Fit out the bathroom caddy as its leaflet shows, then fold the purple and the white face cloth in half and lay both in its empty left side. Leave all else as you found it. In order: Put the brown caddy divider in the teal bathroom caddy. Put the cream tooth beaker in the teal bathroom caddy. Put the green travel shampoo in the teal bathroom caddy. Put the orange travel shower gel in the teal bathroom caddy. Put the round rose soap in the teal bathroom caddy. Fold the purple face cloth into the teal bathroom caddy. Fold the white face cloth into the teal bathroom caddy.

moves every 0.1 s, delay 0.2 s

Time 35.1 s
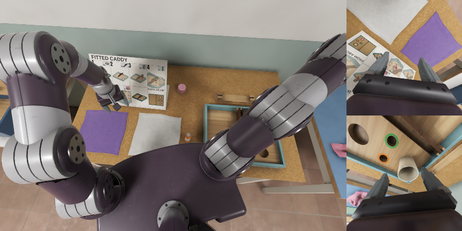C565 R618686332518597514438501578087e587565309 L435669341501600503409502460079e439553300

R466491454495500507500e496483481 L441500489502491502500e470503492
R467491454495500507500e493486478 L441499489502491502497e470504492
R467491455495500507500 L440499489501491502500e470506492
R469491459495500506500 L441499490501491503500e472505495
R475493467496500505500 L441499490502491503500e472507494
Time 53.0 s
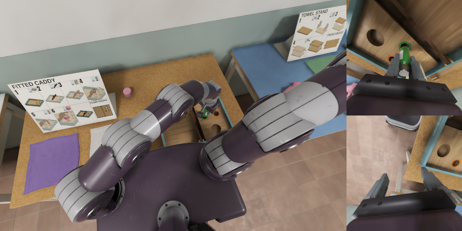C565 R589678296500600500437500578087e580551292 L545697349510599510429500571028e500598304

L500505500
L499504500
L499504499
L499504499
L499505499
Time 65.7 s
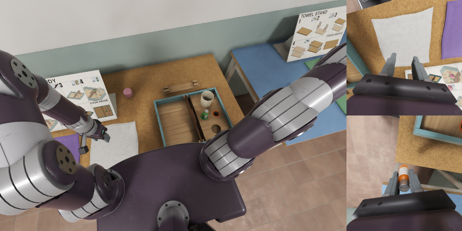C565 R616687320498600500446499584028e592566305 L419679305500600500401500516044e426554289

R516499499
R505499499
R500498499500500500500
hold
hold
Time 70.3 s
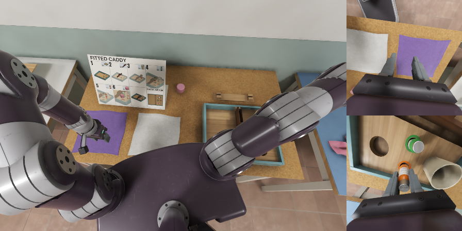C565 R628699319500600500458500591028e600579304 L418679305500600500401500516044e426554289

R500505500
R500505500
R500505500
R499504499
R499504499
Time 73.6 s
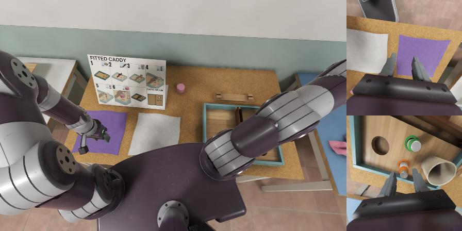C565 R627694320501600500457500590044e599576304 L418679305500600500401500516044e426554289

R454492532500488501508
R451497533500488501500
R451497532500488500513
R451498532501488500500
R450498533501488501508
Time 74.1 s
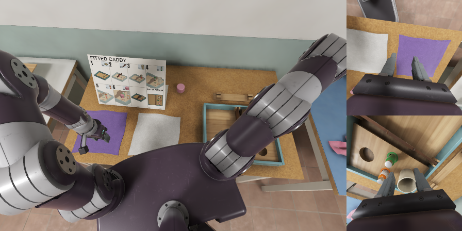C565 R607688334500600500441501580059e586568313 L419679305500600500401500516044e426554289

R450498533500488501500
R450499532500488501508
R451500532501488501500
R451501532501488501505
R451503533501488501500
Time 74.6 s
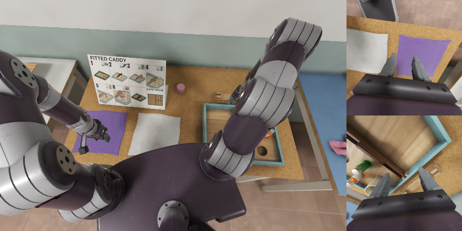C565 R582688352501600499425501566074e569566326 L419679305500600500401500516044e426554289

R450505533501488501500
R451506533501488501500
R451508532500487501500
R451509532500487501500
R451510532501488501500
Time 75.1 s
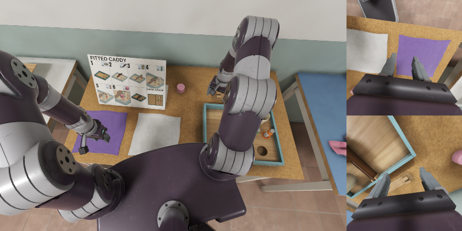C565 R558690369501600500412501548079e552570336 L419679305500600500401500516044e427554289

R451510532501488501500
R451510532501488501500
R452510532501488501500
R453510531501488501500
R453511531501488501500
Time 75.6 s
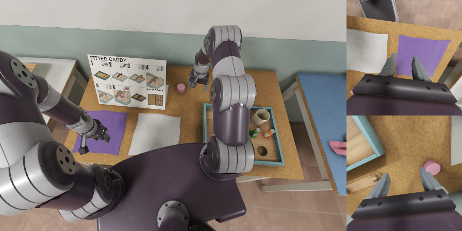C565 R534696386501600499404501528079e536581344 L419679305500600500401500516044e427554289

R457513528501489501500
R470516519501492500500
R485518509501495500500
R495513503
hold
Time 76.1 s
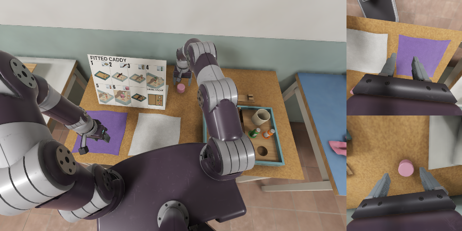C565 R514703400501600499401501511079e524598348 L419679305500600500401500516044e427554288

hold
R500499499
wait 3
R501499499
hold
R501499499
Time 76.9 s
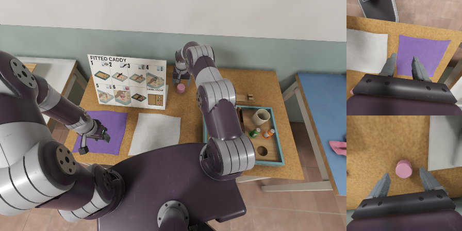C565 R514705401501600500400501509079e523602349 L419679305500600500401500516044e427554289

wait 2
R500509501
R500519503
R500522502
R500518500
R500511499
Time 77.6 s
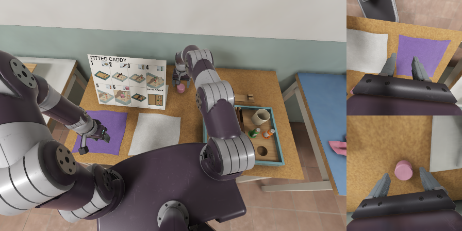C565 R514710402501600500400501510079e523607350 L419679305500600500401500516044e427554289

hold
hold
hold
R501499499500500500460
R501499499500500500460
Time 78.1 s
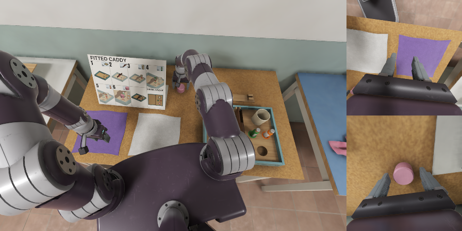C565 R514714402501600500400501510079e523612350 L419679305500600500401500516044e427554289

R500499499500500500460
R500499499500500500460
R500499499500500500490
R500499499500500500490
R500499499500500500490
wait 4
R502487498
R504475495501501501500
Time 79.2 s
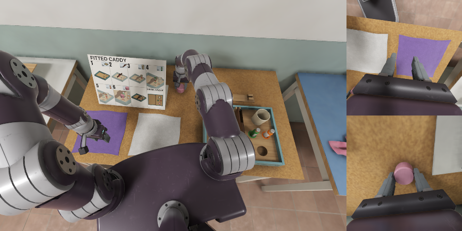C565 R514714402501600500400501510050e523612350 L419679305500600500401500516044e427554289

R513466485500503501500
R523466472499505500500
R531471463499506500500
R535480459499506500500
R536486457499505500500
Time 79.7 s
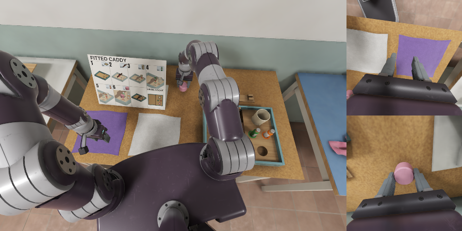C565 R519703396500600501401500513050e526595348 L419679305500600499401500516044e427554288

R537489456499505500500
R538490455499505499500
R538490455499506499500
R537489455499506499500
R537490456499505500500
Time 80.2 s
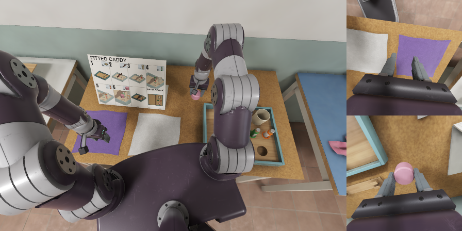C565 R536696374499600501403499523050e537577341 L419679305500600499401500516044e427554289

R537490456499505500500
R538490456499506499500
R537490456499506499500
R538490455499505499500e532486481 Le500500499
R537491456499505500500
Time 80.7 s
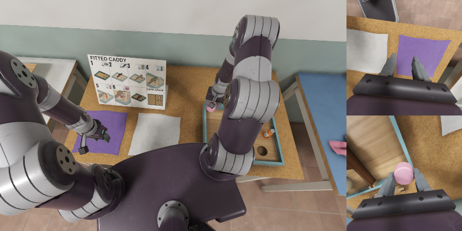C565 R555691352499600501405499532050e551567331 L419679305500600499401500516044e426554289

R538491456500506500500
R539493456500506499500
R540495456499506499500
R541499457499505499500
R543503459499505500500
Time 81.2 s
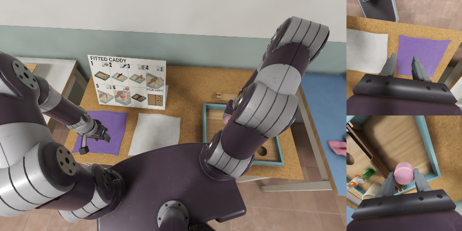C565 R574687330499600501409499541050e567561317 L419680305500600499401500516044e426555289

R545508462500506500500
R547511465500506499500
R547514467500505499500
R546518469499505499500
R545521472499506499500
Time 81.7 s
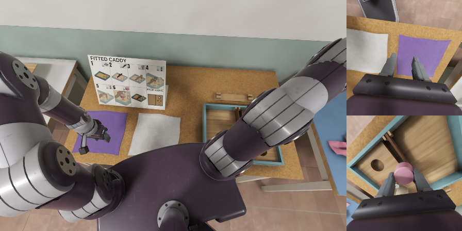C565 R594688312499600501413499549050e585563302 L419680305500600500401500516044e426555289

R541522476499506499500
R527522484
R512520492500502499500
R503512497
R500504499
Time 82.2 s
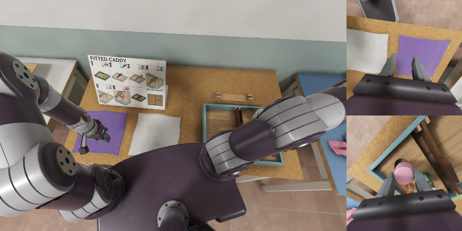C565 R616700298499600500418499557050e599575292 L418680305500600500401500516044e426555289

hold
hold
hold
R499501499
R498503499
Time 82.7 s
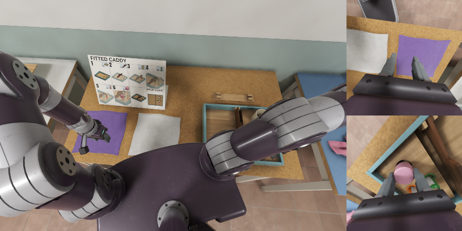C565 R618704298500600501418499558050e601579292 L419680305500600500401500516044e426555289

R498504499
R499504500
R499505500
R500505500
R500504499
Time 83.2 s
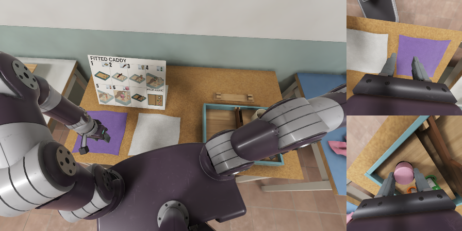C565 R617706297499600500418499558050e602580292 L419680305500600500401500516044e426555289

R499504499
R499504499
R499504500
R499504500
R499504500
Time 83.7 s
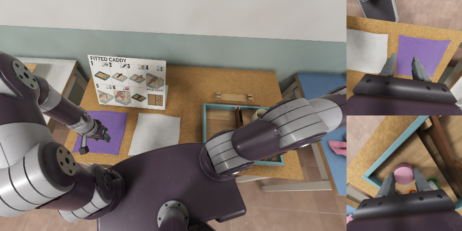C565 R617709297499600500418499558050e603583292 L418680305500600500401500516044e426555289

R499505499
R499505499
R499504499
R499503500
R499502500
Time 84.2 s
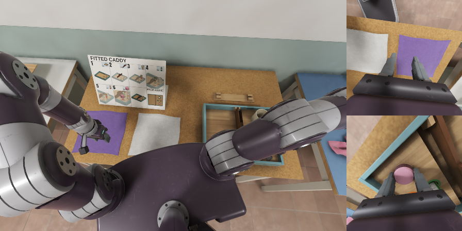C565 R617712297499600501418499558050e604586293 L418680305500600500401500516044e426555289

hold
hold
R500499500
hold
hold
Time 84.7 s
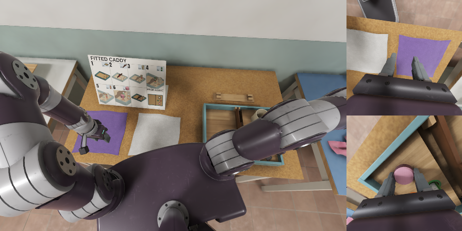C565 R618712298500600500418500558050e604587293 L419680305500600500401500516044e426555289

hold
R499500499500500500517
hold
hold
hold
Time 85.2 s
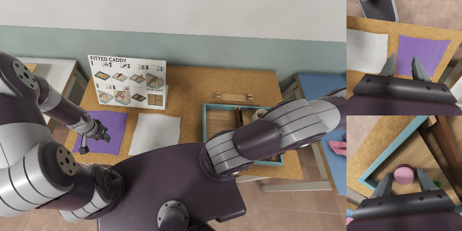C565 R618712298500600500418499558067e604587293 L419680305500600500401500516044e426555289

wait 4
R498499500
hold
hold
hold
R499488499500499500500 L495500502500496500500
R496477501500498500500 L491500505500491500500
R486470507500494499500 L486500508500486500500
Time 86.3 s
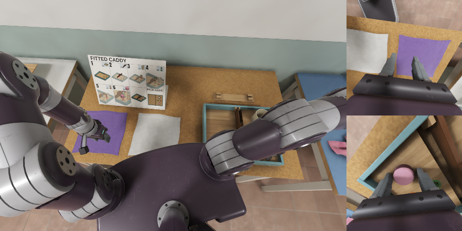C565 R617713298499600500418499558067e604587293 L419680305500600500401500516044e426555289

R475470515499489499500 L483501509500484500500
R465472522499486500500 L481501511500482500500
R459476526500485501500 L481501512500481500500
R455479528500484501500 L481500512501481500500
R454481528500484501497 L482500510501482500503
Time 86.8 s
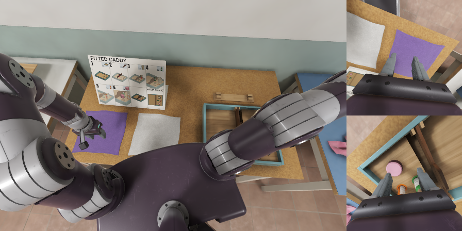C565 R609699303501600500411501546067e595573298 L412680310500600499400500492044e423556291

R454481527500484500500 L482500510500481500500
R453481526500484500497 L482501510500481500500
R451483524500484501500 L481501511500482500500
R449485522500484501497 L481500511501482500500
R448488518500484500500 L482500511501482500500
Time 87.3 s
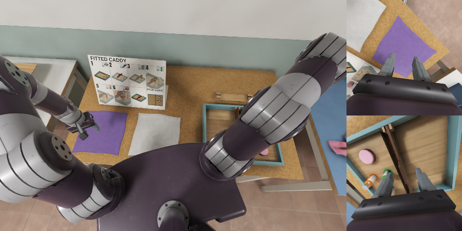C565 R586689318501600500402501519061e577563309 L403681316500600499409500458047e418559293

R446490514500484500497 L483500510500481501500
R444493509500484500500 L482500510500481501500
R443495505500484500500 L482500510501482500500
R443497503500484500500 L482500511501482500500
R444499501500484500495 L483500511500481500500
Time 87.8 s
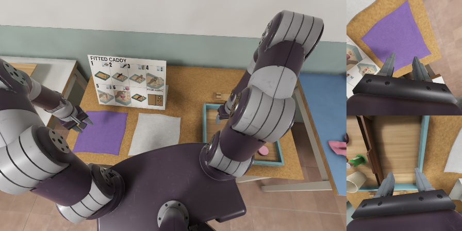C565 R563683327500600500400500493055e556556317 L394681321500600499426500433047e413563295

R444499500500485500500 L483500511500481500500
R443497500500485500497 L483500510501482500500
R443496501500484501500 L483500510501482500500
R442496501500484501500 L482500510500481501500
R443496502500484501500 L483500510500482501500
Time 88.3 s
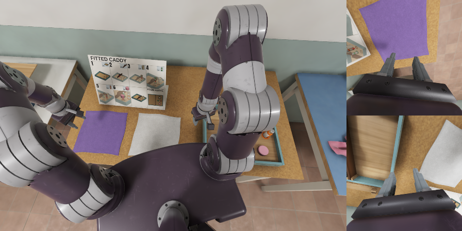C565 R531683327501600500407501464047e531556323 L384682328501600500456500410047e409567297

R442496502500484501500 L485500510500483500500
R443496502500484501500 L489500508500487500500
R442496502500484500500 L492499505501491500500
R442497501501484500500 L496498502501495501500
R443498499500484501500
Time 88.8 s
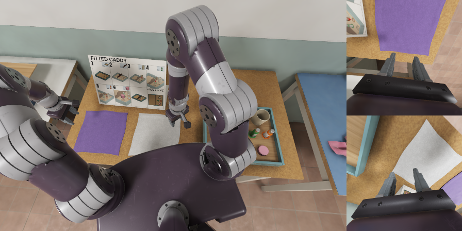C565 R502683328500600499421500439047e508556319 L376683334500600499486499401047e405571299

R444499498500484502500
R444499499500484502500
R443499499500484501500
R444499499499484501500
R444499498499484501500
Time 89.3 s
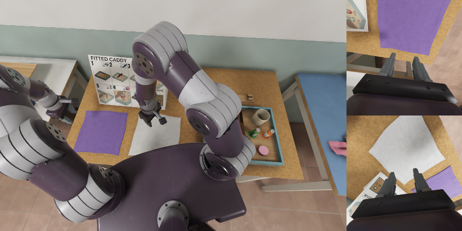C565 R473682329501600500442501419047e493560311 L375683335500600500490500400047e405572299

R444499498500484501500 L502499499
R445499499500484501500
R445499499500484501500
R446499499500485502500
R449499499500486502500
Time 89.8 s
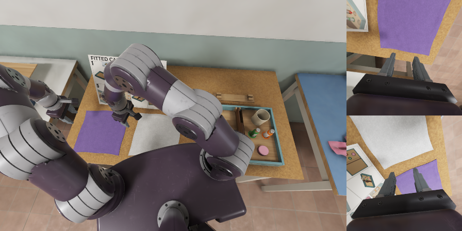C565 R444682329502600500467500406047e480569307 L375683335500600500490500401047e405572299

R460500499500489501500
R472500499501492501500
R486499499501495501500
hold
R501499500500500501500
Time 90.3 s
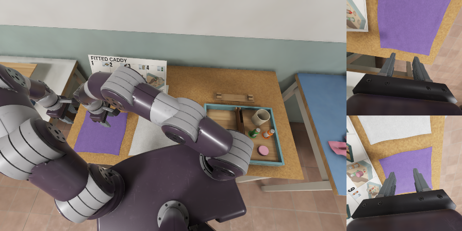C565 R422682329501600500488500401047e471583305 L375683335500600500490500401047e405572299

hold
R501501500 L501501499
R501510499 L501510499
R501522499 L501521499
R501535500500499501500 L500534499
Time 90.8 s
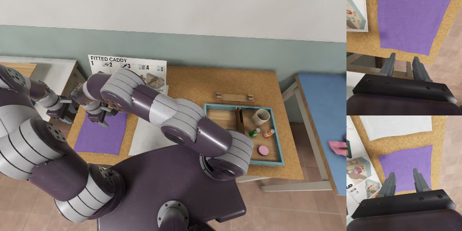C565 R420682330500600500490500401047e470584305 L375683335500600500490500401047e405572299

R501543500 L500544499
R501547500 L501548499500499500500
R501546500 L501546499
R502541499 L501540499
R502535499 L501534500
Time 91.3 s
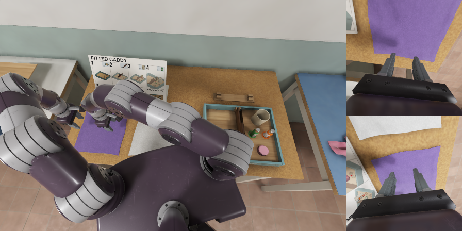C565 R420700330500600500491500400047e468598306 L375702334500600499490499400047e401586304

R501528499 L501527500
R501521499 L501520500
R501511499 L501511499
R501503499
hold
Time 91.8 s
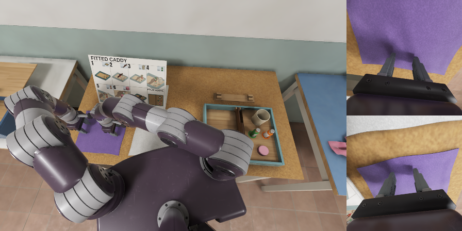C565 R420717330500600500491500400047e467614307 L375718334501600499491499400047e399601306

hold
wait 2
R502499500
R503499500
hold
R502499499
